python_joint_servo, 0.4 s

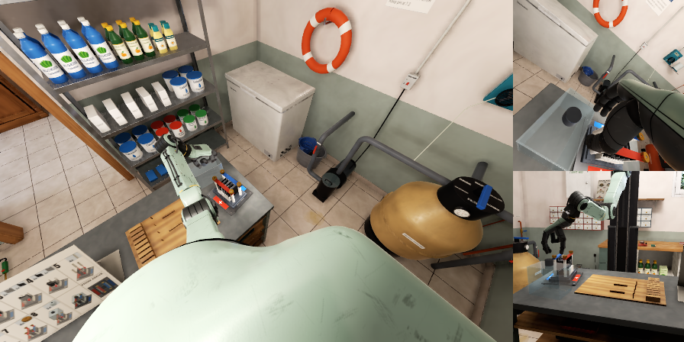R joints 10 38 65 -37 -98 78, 701 -232 202, -1 0 -100, -8 -100 0, 52, tips 19 21 148, 31 92 150, 8 91 150, -13 48 80. Torso joints 831. Base. Camera 85 -49 940, 43 -39 -82, -67 -74 0
arm.servo_j([0.172, 0.670, 1.131, -0.654, -1.708, 1.354])
arm.gripper.move(0.052)
arm.move_thumb(0.019, 0.021, 0.148)
arm.move_index(0.031, 0.092, 0.150)
arm.move_middle(0.008, 0.091, 0.150)
arm.move_ring(-0.013, 0.048, 0.080)
torso.move(0.831)
base.move(0.000, 0.000, 0.000)

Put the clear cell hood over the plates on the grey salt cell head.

arm.servo_j([0.167, 0.851, 0.780, -0.652, -1.594, 1.503])
arm.move_index(0.031, 0.091, 0.150)
arm.move_ring(-0.014, 0.048, 0.080)
